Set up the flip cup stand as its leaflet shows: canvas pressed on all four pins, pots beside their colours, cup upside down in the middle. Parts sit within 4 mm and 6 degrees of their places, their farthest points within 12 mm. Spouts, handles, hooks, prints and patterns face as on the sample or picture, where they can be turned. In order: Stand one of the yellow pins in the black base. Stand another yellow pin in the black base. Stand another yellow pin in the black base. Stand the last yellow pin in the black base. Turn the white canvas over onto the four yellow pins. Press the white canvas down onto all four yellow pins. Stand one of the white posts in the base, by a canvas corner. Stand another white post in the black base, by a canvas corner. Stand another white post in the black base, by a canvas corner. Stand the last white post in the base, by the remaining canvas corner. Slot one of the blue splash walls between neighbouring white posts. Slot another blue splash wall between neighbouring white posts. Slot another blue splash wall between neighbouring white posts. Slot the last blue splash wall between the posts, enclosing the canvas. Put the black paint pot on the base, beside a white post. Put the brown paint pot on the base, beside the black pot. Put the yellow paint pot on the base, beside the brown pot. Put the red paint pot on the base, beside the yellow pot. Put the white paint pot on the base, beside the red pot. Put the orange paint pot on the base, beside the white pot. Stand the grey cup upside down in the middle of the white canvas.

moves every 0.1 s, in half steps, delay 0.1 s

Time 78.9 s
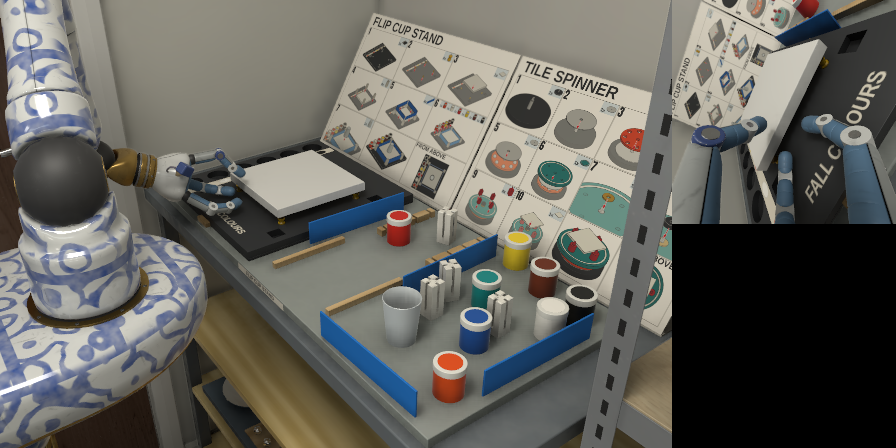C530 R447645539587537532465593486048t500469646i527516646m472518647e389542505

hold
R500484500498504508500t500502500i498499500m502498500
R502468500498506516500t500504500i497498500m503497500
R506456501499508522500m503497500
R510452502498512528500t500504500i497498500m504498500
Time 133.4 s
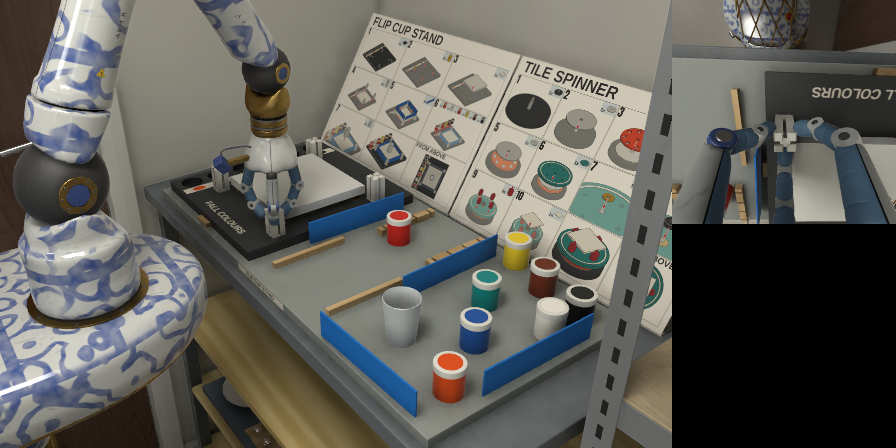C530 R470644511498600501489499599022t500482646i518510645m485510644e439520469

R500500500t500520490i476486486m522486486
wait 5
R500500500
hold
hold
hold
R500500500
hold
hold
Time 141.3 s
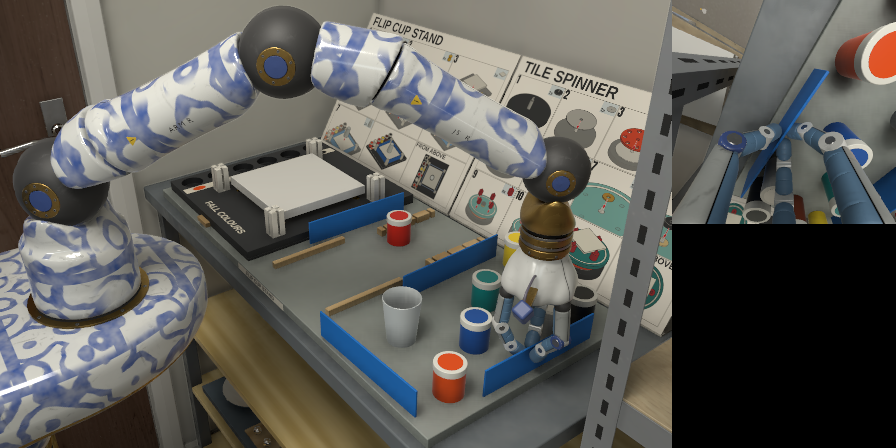C530 R559649425500600500444500583007t500489647i509505648m490506647e485555433

Rm505497500
Rt500503499i497498498m503498499
Rt500514494i484491490m514492490
Rt500523487i474484480m524486479
Rt500527482i468481472m530482471
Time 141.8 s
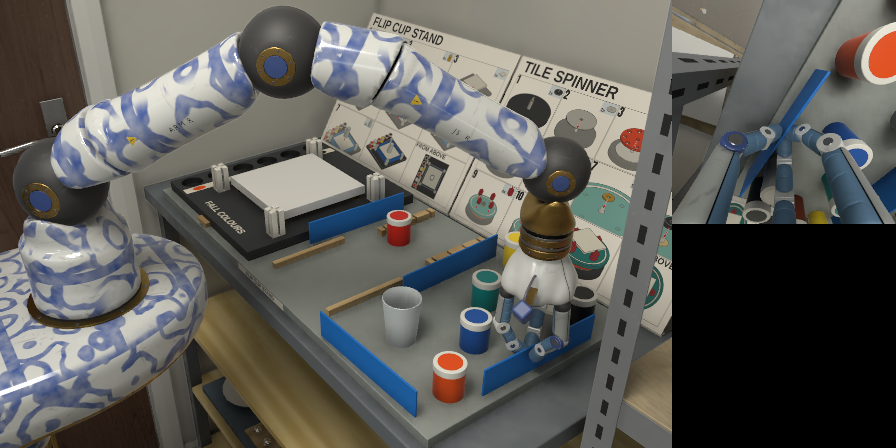C530 R559649425500600500444500583001t500490647i506505646m494504647e485555433

Ri470481473m529482473
hold
Rm528483474
hold
R500496500
R500486500
R500470500
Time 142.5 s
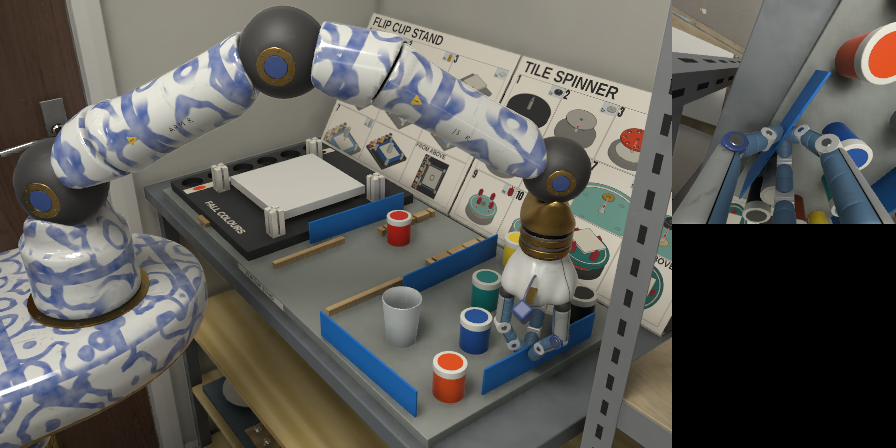C530 R559649425500600500444500583000t500491646i505504646m495504646e485555433

R500440500
R498414501
R491402510
R484408525
R465438551
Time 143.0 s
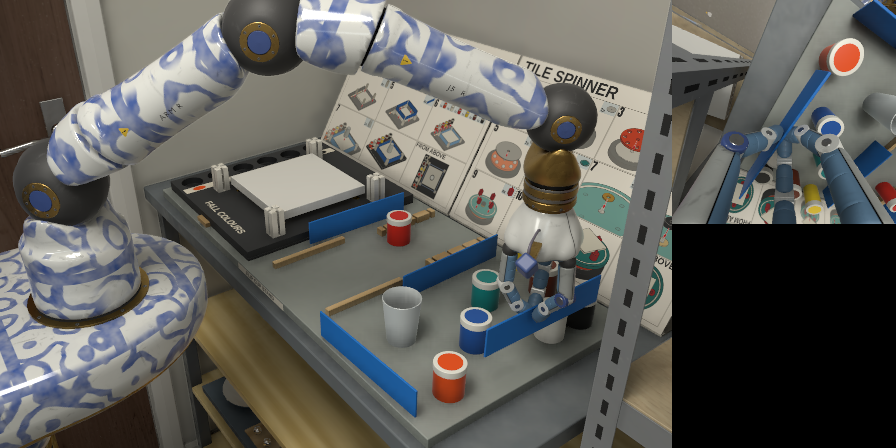C530 R558631426500600500444500583000t500491646i505504646m495504646e480547434

R448470574e454442540
R439488586500498500500
R436494588
R437496586
R439496586
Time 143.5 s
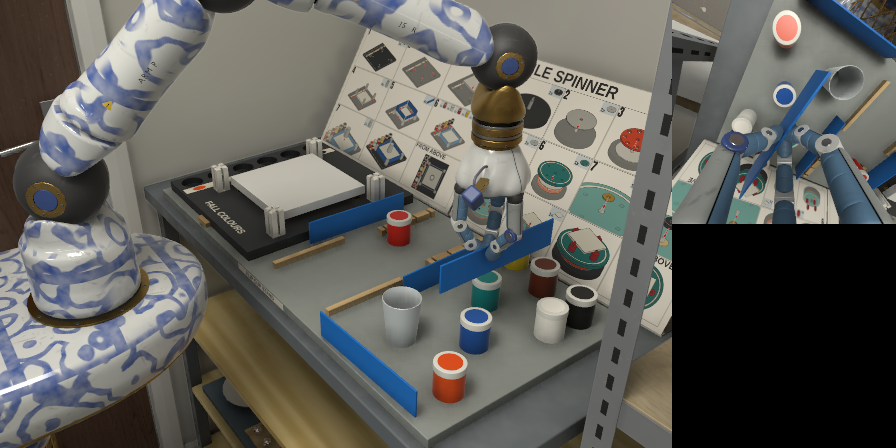C530 R545622446501600499444501583000t500491646i505504646m495504646e467532443

R439496586502500500500
R439496586
R437496586
R439498586
R439498586500500500500
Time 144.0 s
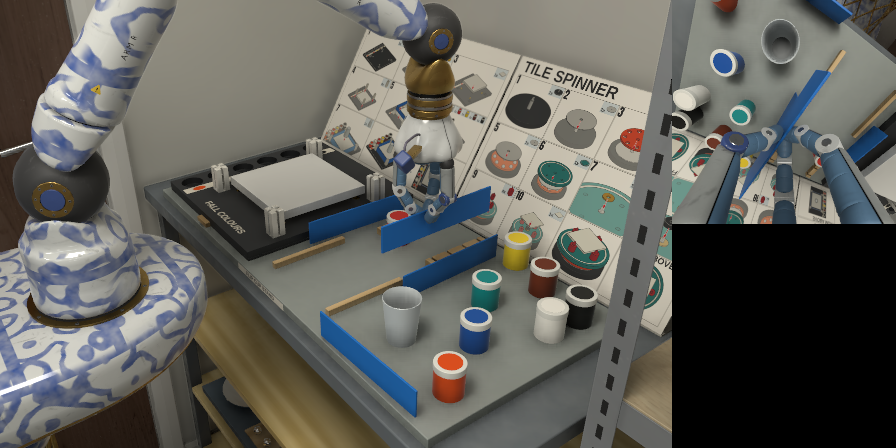C530 R527621470502600500444501583000t500491646i505504646m495504646e455524451

R439496586
R439496586
R439498584
R439500584502498500500
R439500586
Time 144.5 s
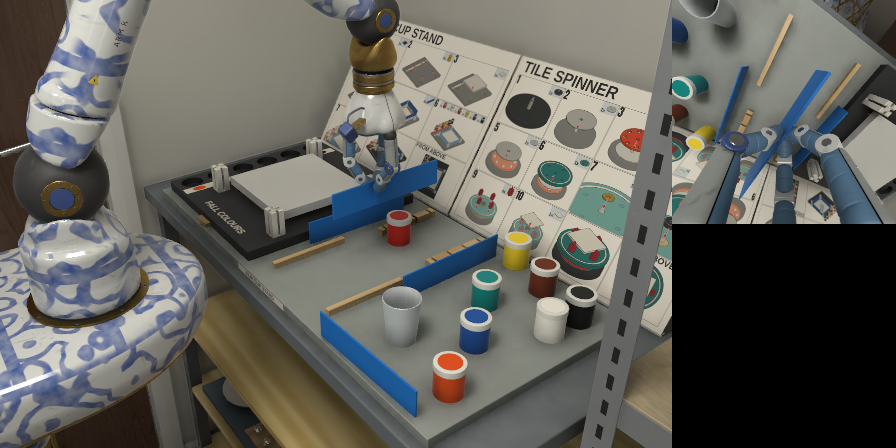C530 R511621493502600500444501583000t500491646i505504646m495504646e446520458

R439500586
R439502586500500500500
R439502586
R439502586
R439502586
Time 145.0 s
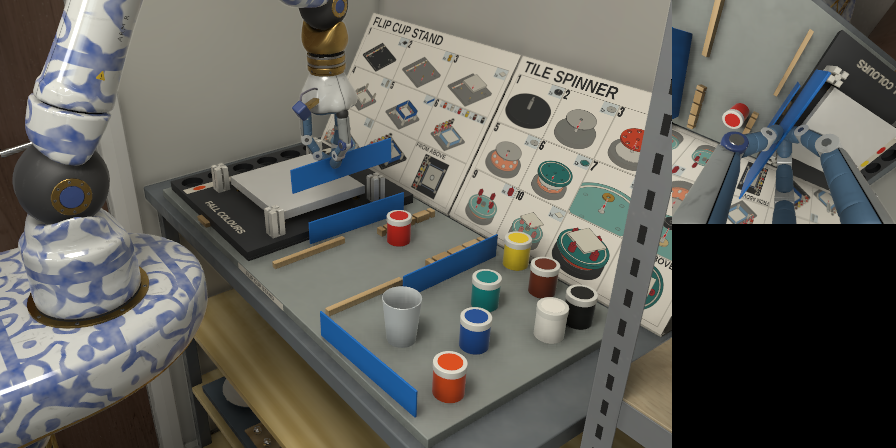C530 R493621517503600500443501582000t500491646i505504646m495504646e442520466

R439504584
R439504586500498498500
R439502586
R439502586
R439504586
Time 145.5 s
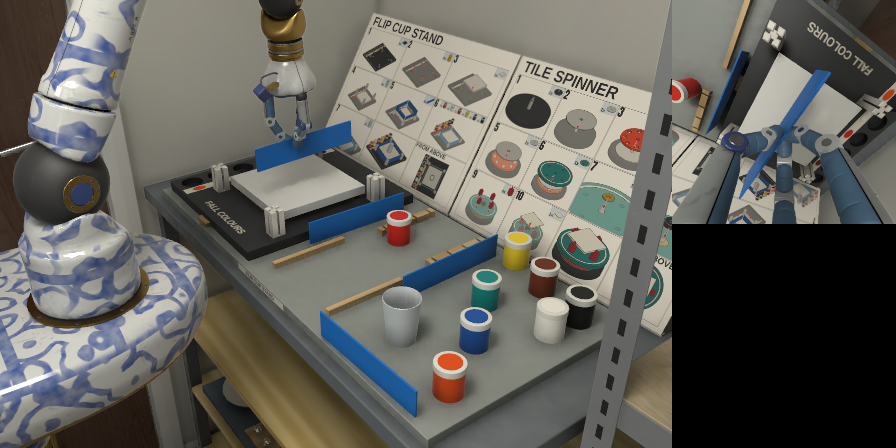C530 R476622541504600500443502582000t500491646i505504646m495504646e440523477

R439504586
R442504583
R448514574502500499500
R457524562
R473532537
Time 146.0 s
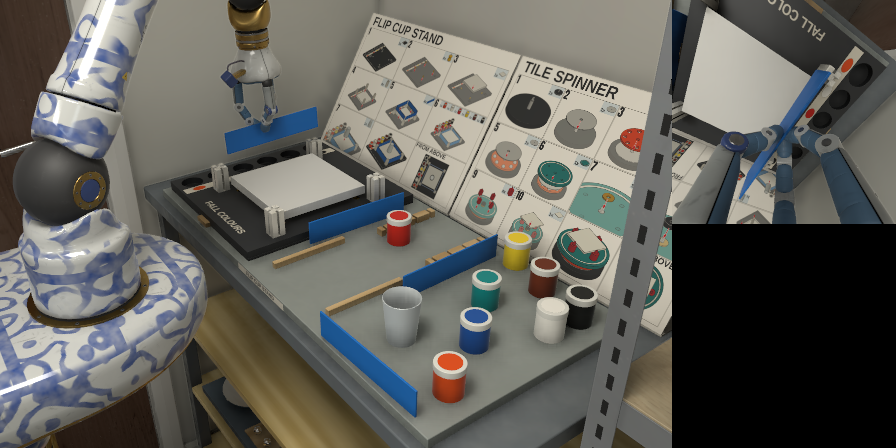C530 R460624564504600500443502582000t500491646i505504646m495504646e438531491

R488534516
R497520503
hold
hold
hold
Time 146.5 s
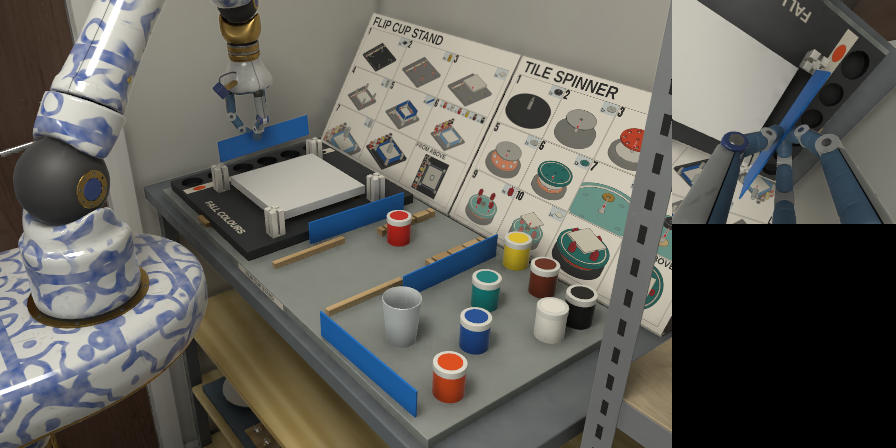C530 R456630570504600501443502582000t500491646i505504646m495504646e438535496

hold
R502504499502500499500
R505508497
R504508499
R502510500
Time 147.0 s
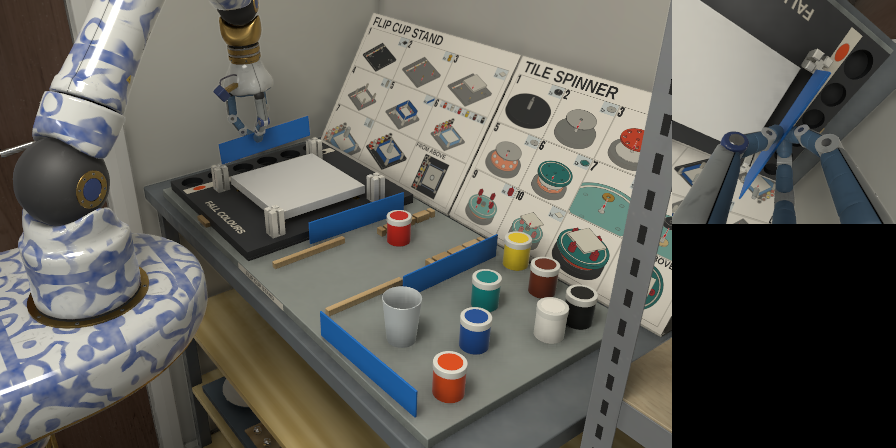C530 R457631569505600502443501582000t500491646i505504646m495504646e438534496

R500510500
R497506497500498500500
R496506499
R498506500497498503500
R502508500497500505500
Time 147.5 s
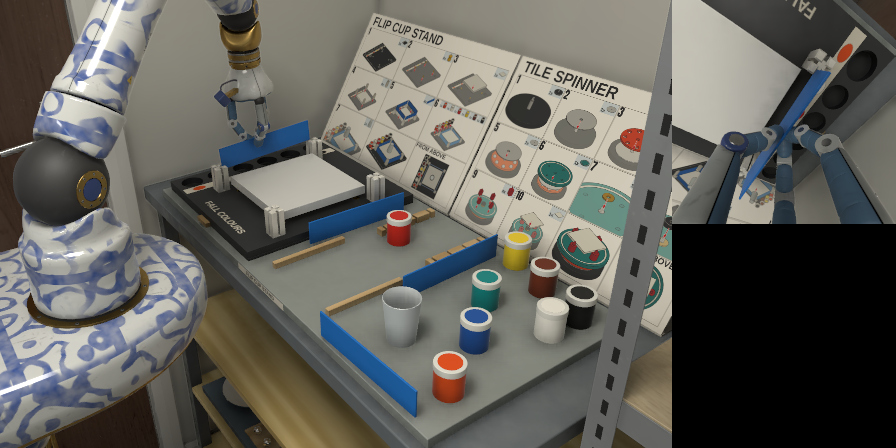C530 R456634569504600502442501581000t500491646i505504646m495504646e438535497

R504506499497504503500i471482473
R502504499
R502504499500502502500
R502506500
R500506500500500502500
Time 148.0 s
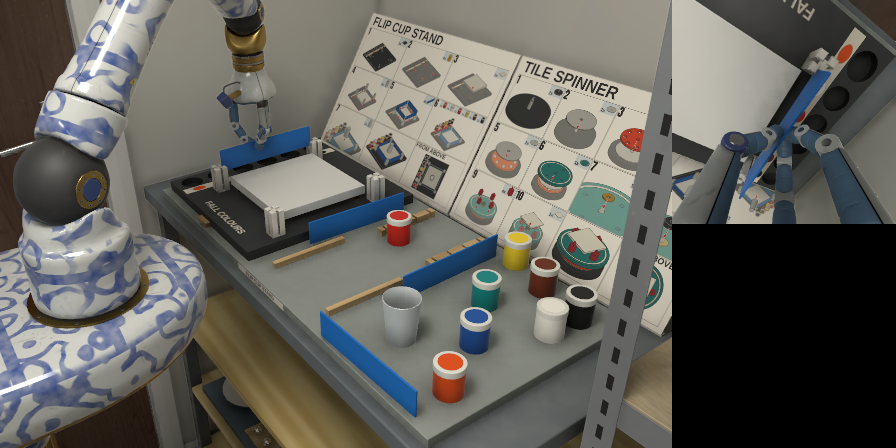C530 R457635569502600500443501582000t500491646i505504646m495504646e440537498

R498504500498498501500
R500502500
hold
hold
R500510500
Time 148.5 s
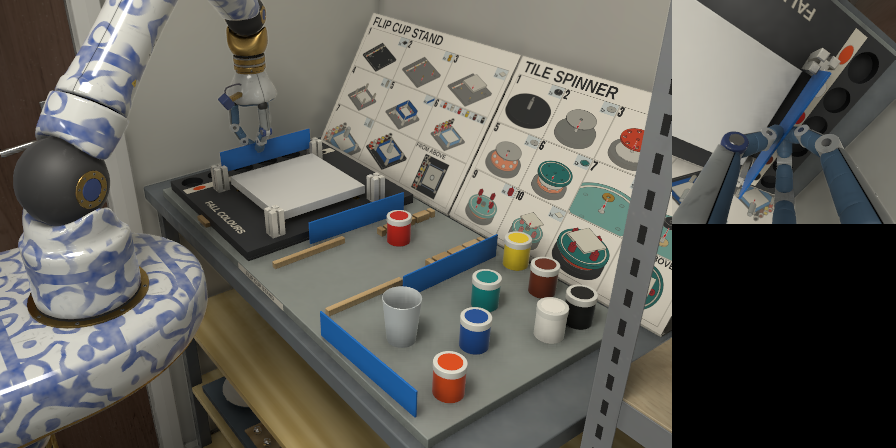C530 R457636569501600499442502582000t500491646i505504646m495504646e441538499

R500524500
R500530502
R500530502
R500526500
R500518500
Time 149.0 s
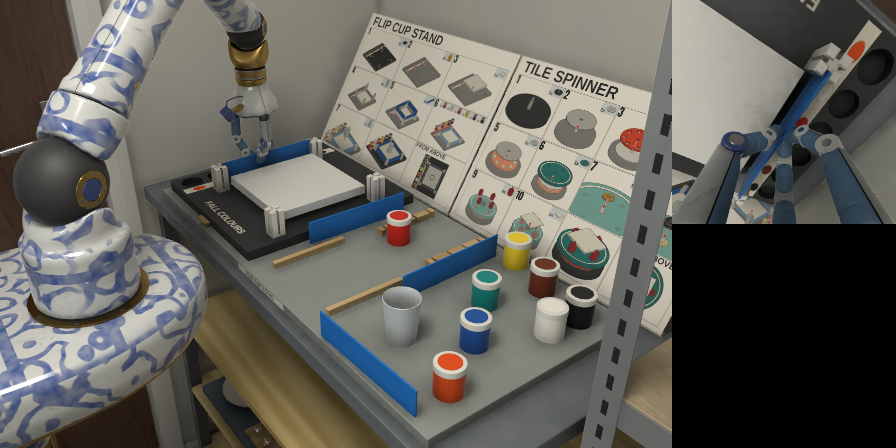C530 R457643570501600499442502582000t500491646i505504646m495504646e441541501

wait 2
R500500500t500520488i477486481m523486481
Rt500507497i491495495m508495495
Rt500499500i501500500m499500500
Rt500499500i501500500m499501500
Rt500498499i501500499m499501499
Rt500498499i502501499m499501499
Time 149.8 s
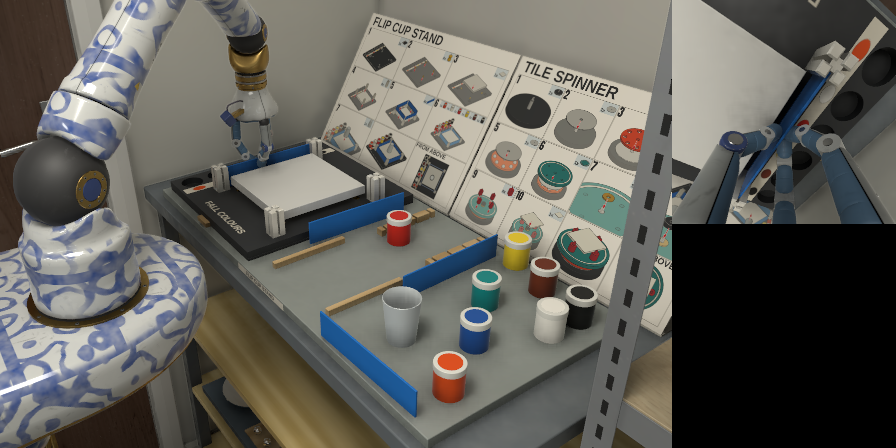C530 R457645570501600499442501582003t500489647i506505646m493505646e442541501

Rt500495500i506503500m495502500
R500500500t500495500
Rt500495501i505502501m495502501
Rt500495501i503501501
hold
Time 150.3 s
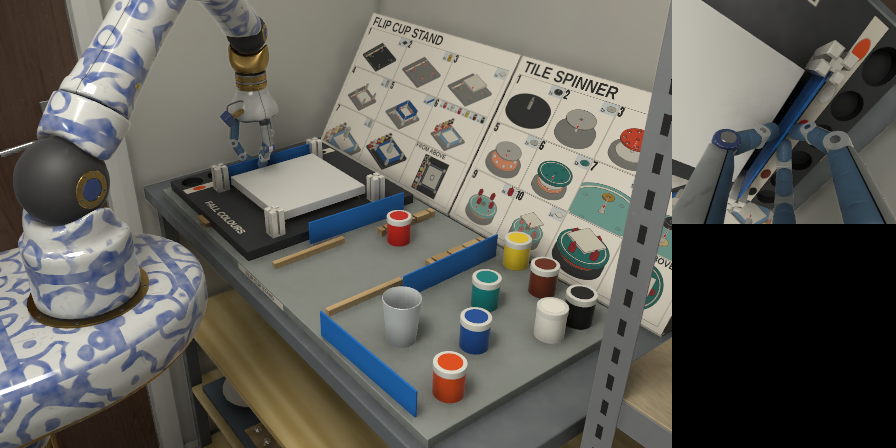C530 R457645570501600499442501582013t500485646i512508646m488507646e442542502

R500498500t500495501
Ri501500500
R500498498
hold
Rt500497502
hold
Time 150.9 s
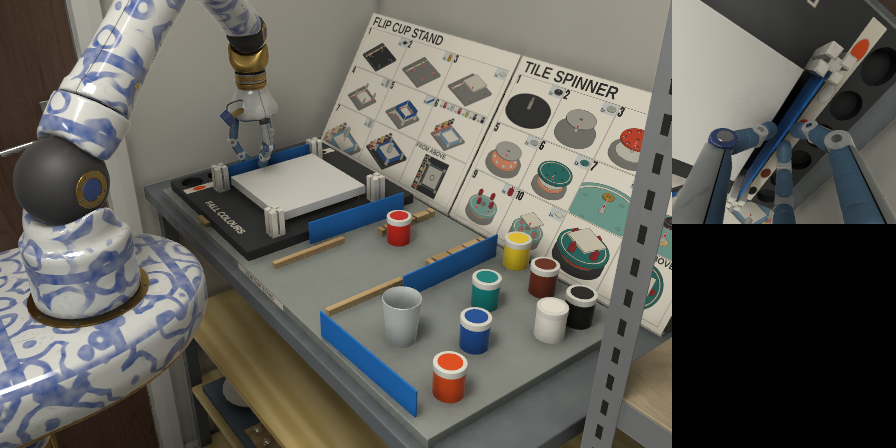C530 R457644570501600499442501582017t500482646i513508647m487508647e442541501

R502498500t500492502i504502500m496502500
R502484500t500489501i506503500m494503500
R503466497t500488501
R517446481t500489501
R533440465t500496501
R550458446t500504500
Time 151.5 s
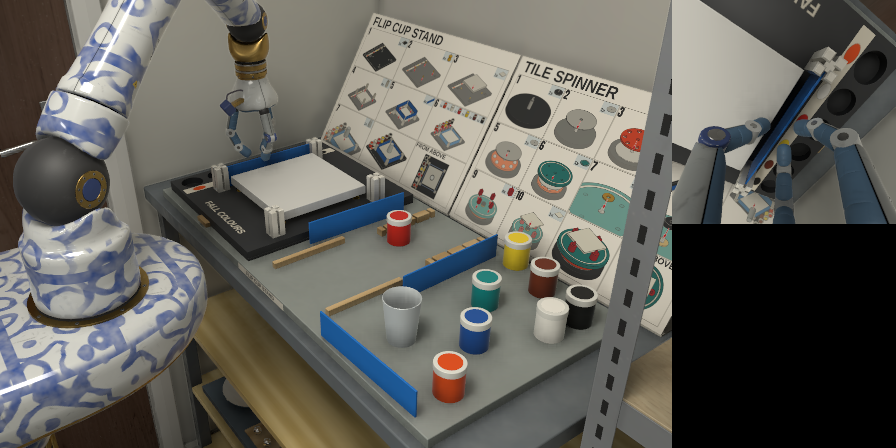C530 R458637568501600499443501582032t500472647i519511647m481511647e441538498

R563482431t500507499
R570496422
R572498422500498500500
R572498422
R570500422
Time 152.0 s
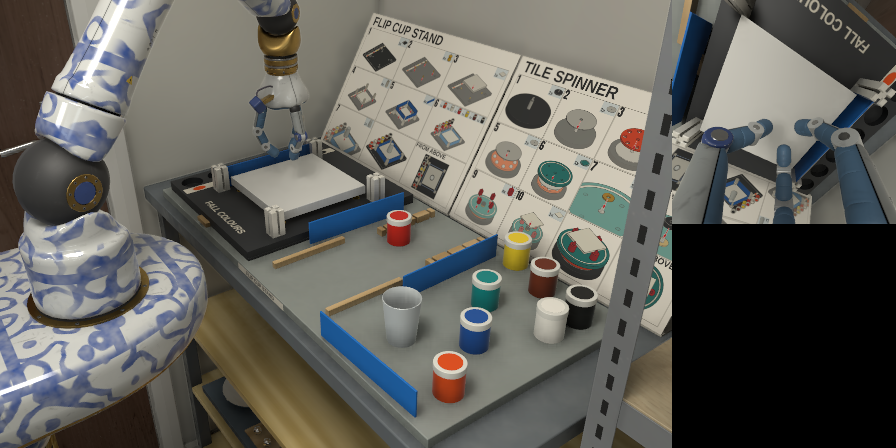C530 R475632550501600499442501581029t500477646i519511647m481511647e446530485

R570500422500500500500
R570500422
R572500422500500500500
R572504422e517500471
R570504422
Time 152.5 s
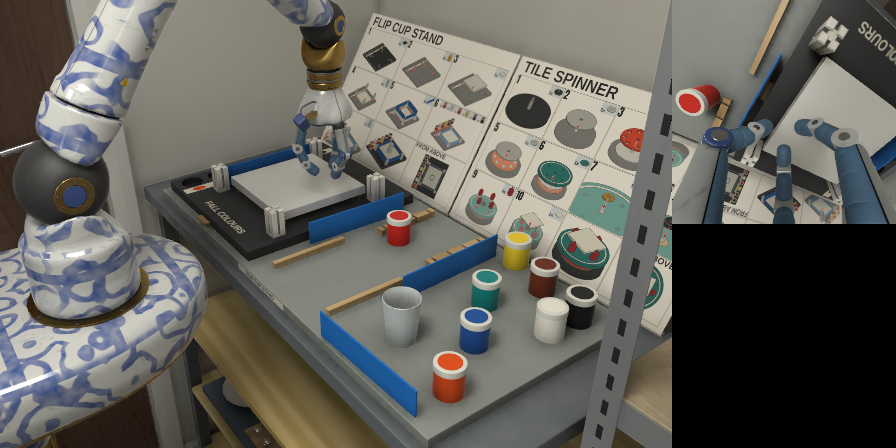C530 R495632528501600500442500581029t500477646i519511647m481511647e452527473

R569504424
R572506422
R572508422500498500500
R570506422
R570506422500500500500
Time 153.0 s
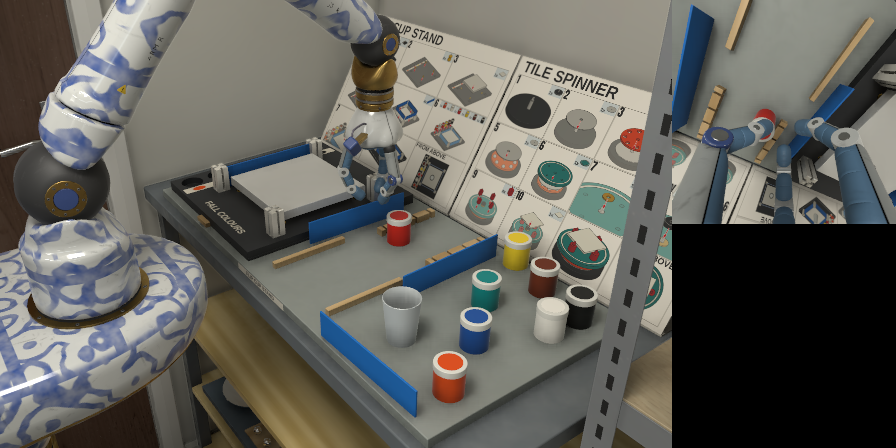C530 R515634507500600500441500581029t500477646i519511647m481511647e459529465

R571508424
R569510426
R561518432
R550526444
R533534465
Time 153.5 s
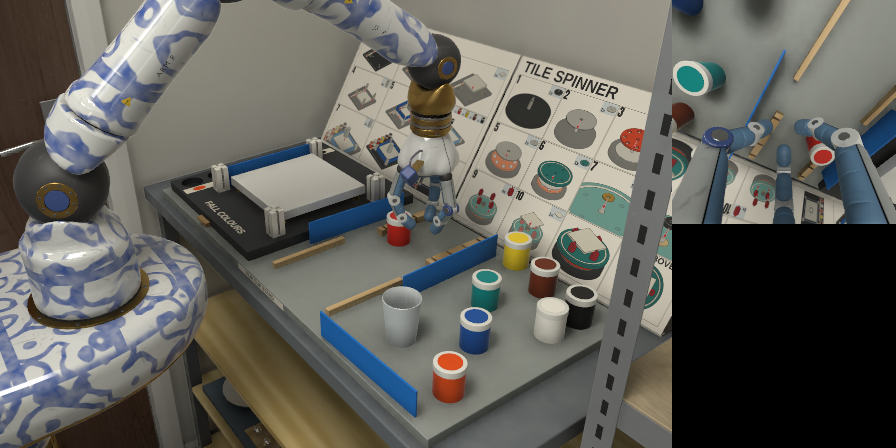C530 R533637486500600500441500581029t500477646i519511647m481511647e468535457

R514536485
R503522495
hold
hold
hold
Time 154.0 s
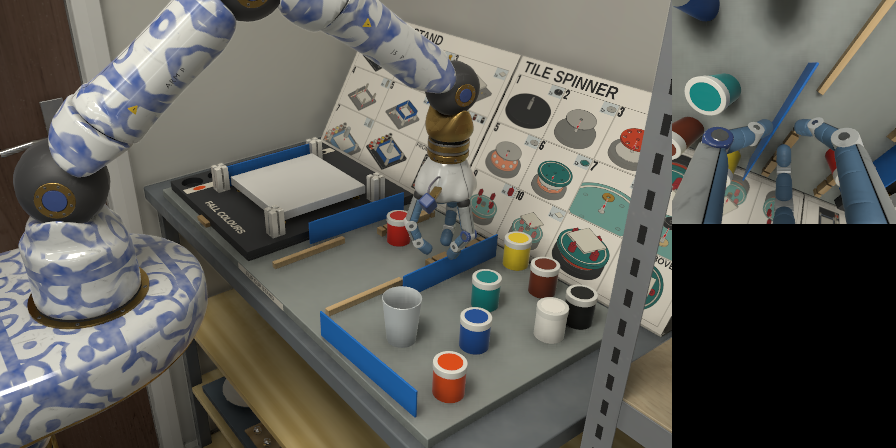C530 R538643481500600500441500581029t500477646i519511647m481511647e473539456

R501514494
R501526488
R500526490
R499520496
hold
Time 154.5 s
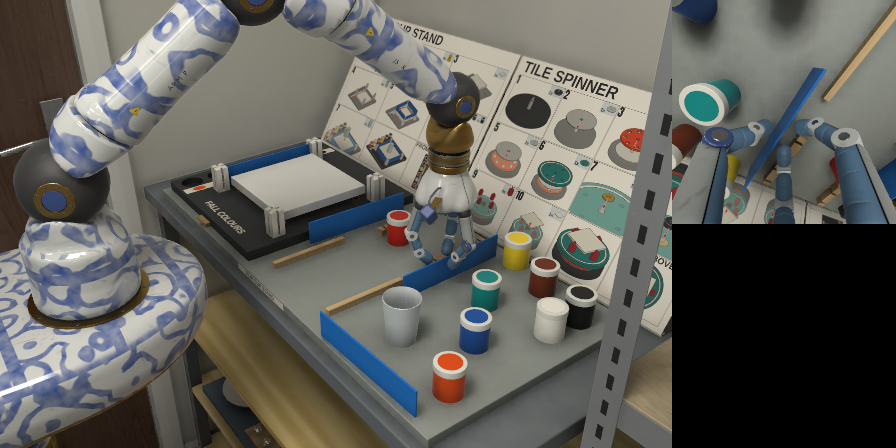C530 R538647479500600500441500581029t500477646i519511647m481511647e474540455

R500502500
hold
hold
Rt500504500i496497500m505497500
hold
Rt500504500i496498500
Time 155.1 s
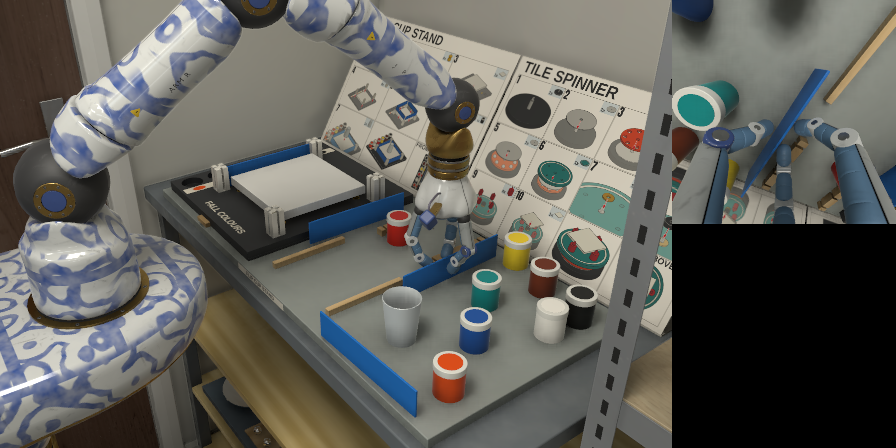C530 R538649479500600500441500581025t500479646i518510647m482510647e475541455

Rt500504500i495498500m505497500
Rt500504500i495498500m505497500
Rt500504500i495497500m505497500
Rt500504501i495497500m505497500
Rt500504501i495497500m505497500
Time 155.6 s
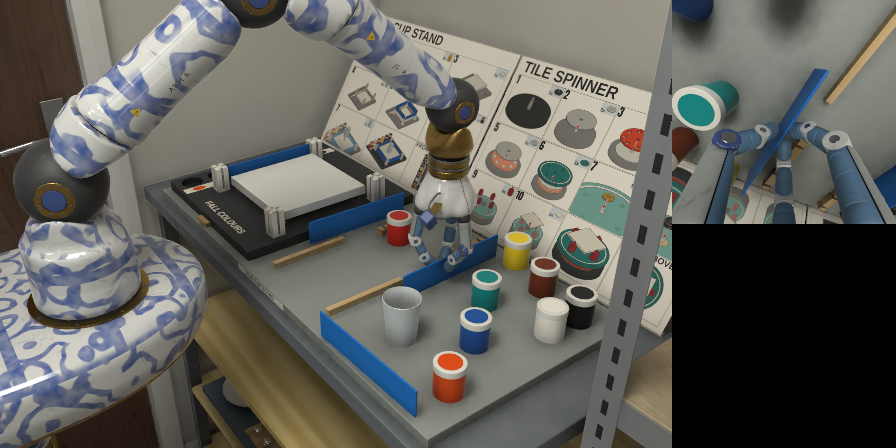C530 R538649479500600500441500581011t500485646i512507647m489506647e475541455

Rt500505500i495497500m505497500
Rt500506499i495497499m505497499
Rt500502499i498499499m502499499
Rt500511494i487492491m514492490
Rt500520488i476486481m525485480
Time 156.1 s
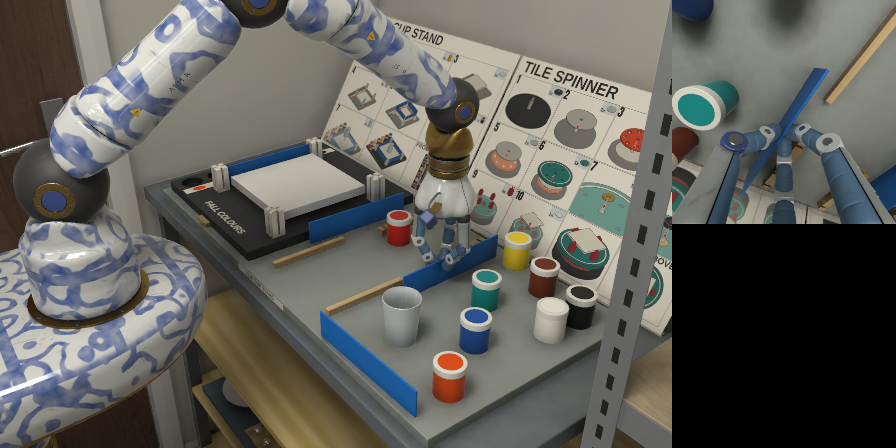C530 R538649479500600500441500581003t500488647i507505647m493504648e475541455

Rt500526482i470482472m531481471
Rt500525483
Ri471483474
Rt500524484
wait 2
R500482500
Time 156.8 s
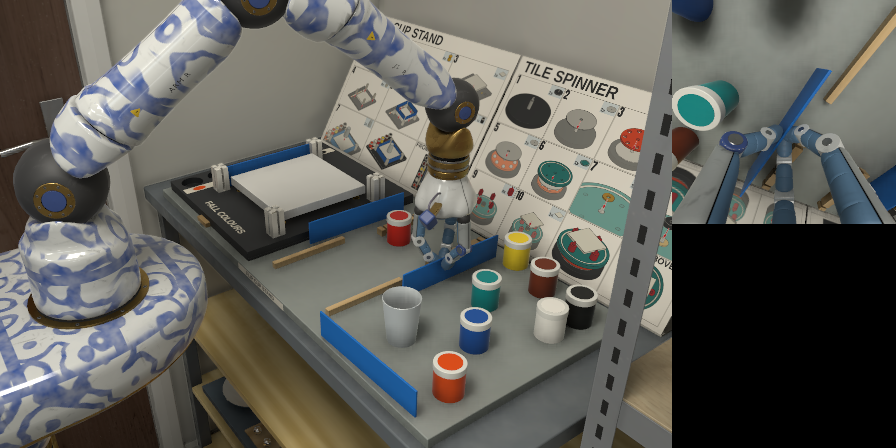C530 R538649479500600500441500581000t500491646i505504645m495503646e475541455

R500460500
R500440500
R500428502
R492428519500510500500
R483438539500520500500
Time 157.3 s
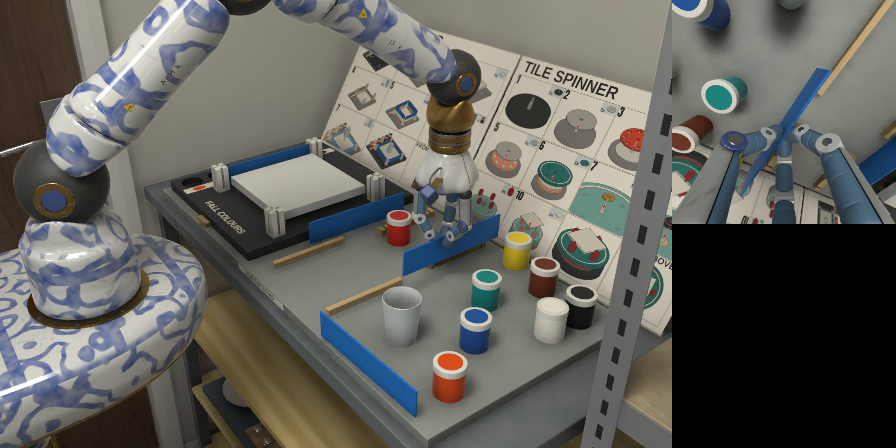C530 R538637479500600500441500581000t500491646i505504645m495503646e470536454

R474458558498528500500
R470478567498534500500
R467488570498536500500
R469490571500536500500
R469492571500536500500
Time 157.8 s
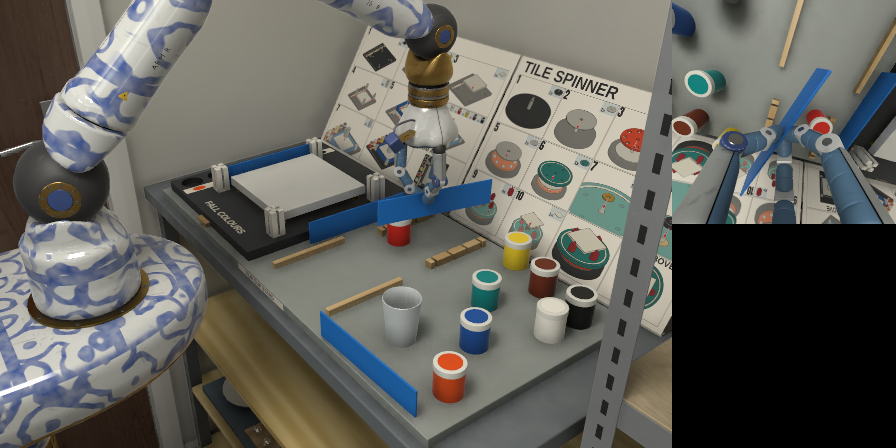C530 R531627495501600499465502594000t500491646i505504645m495503646e463532462

R467492570498536500500
R467492570498536500500
R469490571500536500500
R469492571500536500500
R467494570499536498500
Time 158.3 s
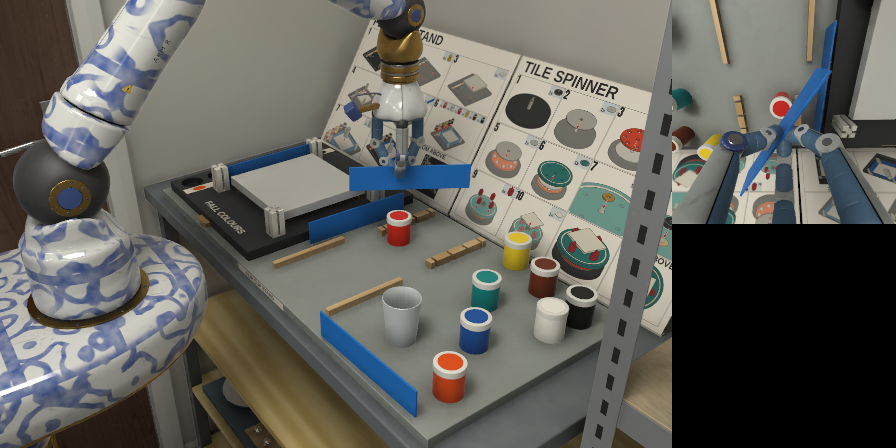C530 R522624514501600497499503600000t500491646i505504645m495503646e459532472

R467494572499536498500
R469494571500536498500
R469496571500536498500
R467496570500536498500
R467496570500536498500
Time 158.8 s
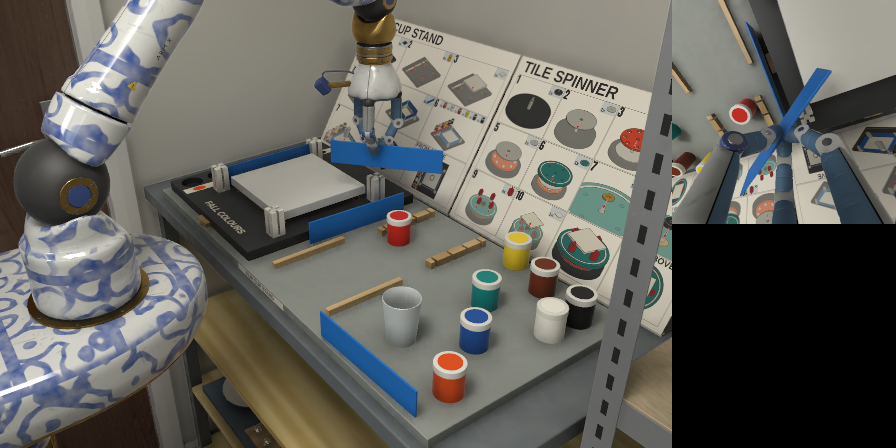C530 R513623534502600496533503594000t500491646i505504645m495503646e456535483

R469498571499534498500
R467498570499536498500
R467500570500536498500
R467500570500536498500
R469502571500536498500
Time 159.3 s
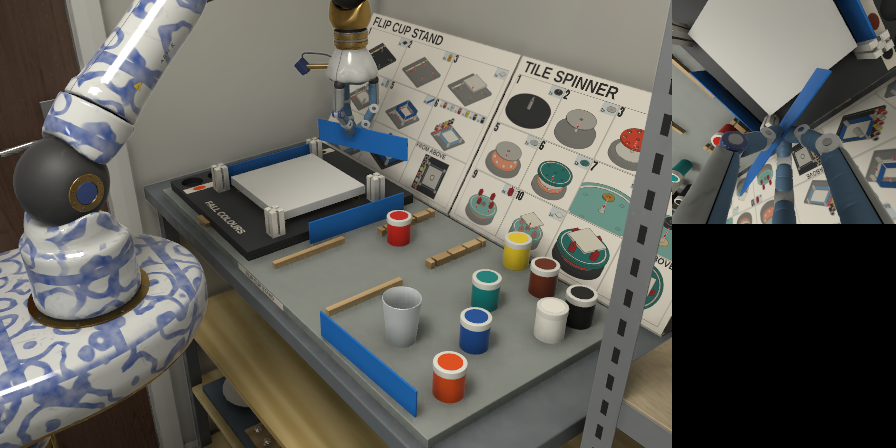C530 R504622554502600495563503578000t500491646i505504645m495503646e452542495

R472514565500532498500
R475526554500526498500
R484534531500516498500
R495536513500508500500
R499522504
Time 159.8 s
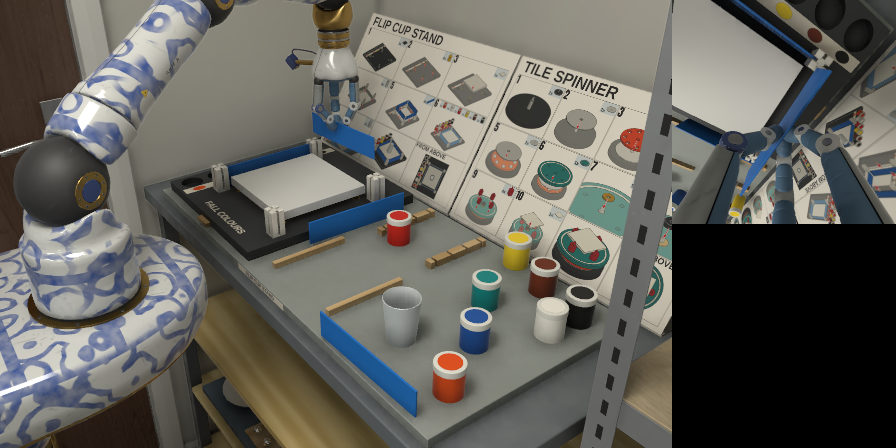C530 R497627569502600494581502558000t500491646i505504645m495503646e450553506

R500508500
hold
hold
hold
R500502498500500498500
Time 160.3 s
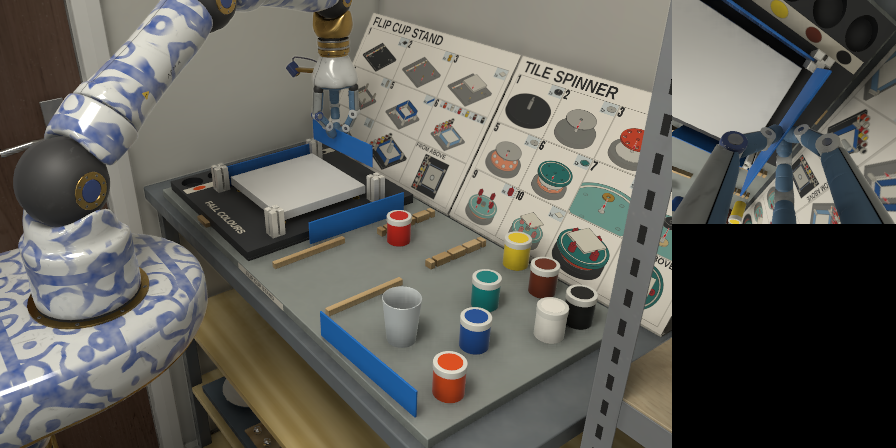C530 R497630569502600494582502557000t500491646i505504645m495503646e451555507

R501504496501500496500
R501506496
R500510498
R502512500
R500508502
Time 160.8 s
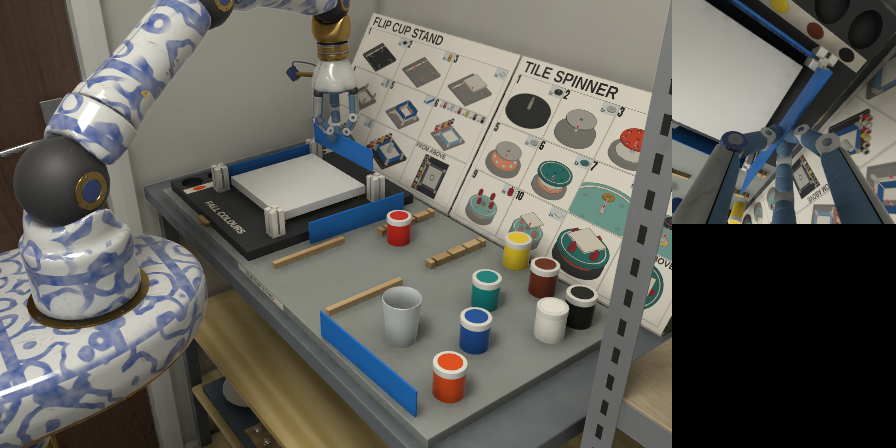C530 R497632569503600494582501557000t500491646i505504645m495503646e450554506

R499504504502498500500
R500506502503498503500
R500508498505500503500
R499506496505502503500
R499504496504504501500
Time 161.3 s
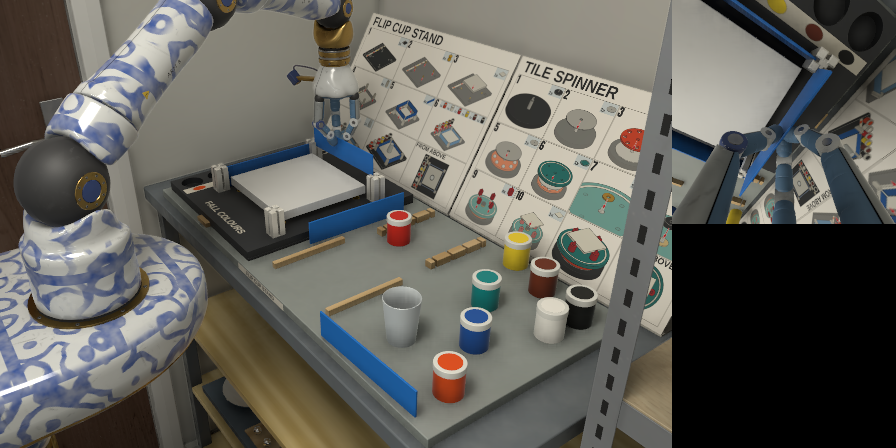C530 R497635569502600497582500558000t500491646i505504645m495503646e451554506

R500504498502504500500
R500504498
R500506498500498502500m530482473
R500506500
hold
